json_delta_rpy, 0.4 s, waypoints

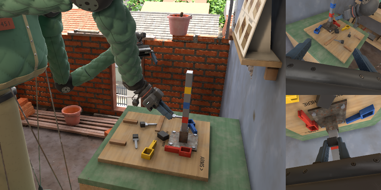R 704 213 141, 74 12 -66, -16 99 0, 23. L 467 503 251, 62 -66 -41, -73 -68 -1, 110. Camera 970 -678 652, -36 83 -42, 92 40 1

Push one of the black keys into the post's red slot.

{"right": {"position": {"x": 10.7, "y": 1.6, "z": 0.2}, "rotation": {"roll": 0.0, "pitch": 0.0, "yaw": 0.1}, "grip": 0.00}, "left": {"position": {"x": 0.0, "y": -0.2, "z": 0.0}, "rotation": {"roll": 0.1, "pitch": -0.1, "yaw": 0.0}}}
